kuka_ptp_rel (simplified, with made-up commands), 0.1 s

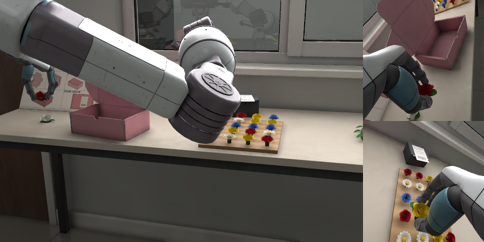R joints 66 51 -33 100 38 -77 40, 803 -386 890, 1 -1 -100, 98 -19 1, 31, tips 21 27 153, 31 79 154, 6 78 154. L joints 48 42 -13 119 58 -84 -7, 648 243 886, 0 0 -100, -75 66 0, 25, tips 21 -30 153, 30 -77 155, 5 -73 154. Torso joints 433. Base. Camera -419 -896 1199, 85 45 -28, 46 -89 -2

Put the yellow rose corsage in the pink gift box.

R: PTP_REL {A1 -0.41, A2 0.44, A3 -0.36, A4 2.50, A5 1.58, A6 -0.10, A7 -1.58}
R: GRIP(15.9)
R: SET_thumb({thumb_x 0.4, thumb_y 0.9, thumb_z -0.2})
L: PTP_REL {A1 2.00, A2 -1.93, A3 -1.99, A4 -1.26, A5 -2.15, A6 -0.28, A7 0.91}
L: GRIP(9.9)
